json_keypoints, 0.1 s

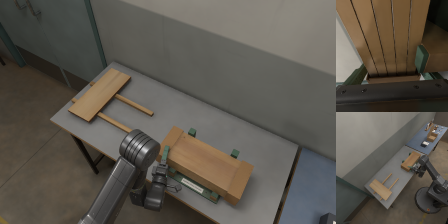R 610 -28 98, 95 31 0, 0 1 -100, 110. Base. Camera 162 -303 1148, 51 31 -80, 51 -86 0
{"arm": {"points": [496.4, -65.3, 97.7, 610.5, -28.4, 162.8, 610.4, -27.6, 32.9]}, "base": [0.0, 0.0, 0.000]}

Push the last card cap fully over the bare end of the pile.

{"arm": {"points": [475.6, -68.1, 97.8, 589.4, -30.8, 163.1, 589.8, -30.9, 33.1]}, "base": [0.2, -0.1, 0.000]}
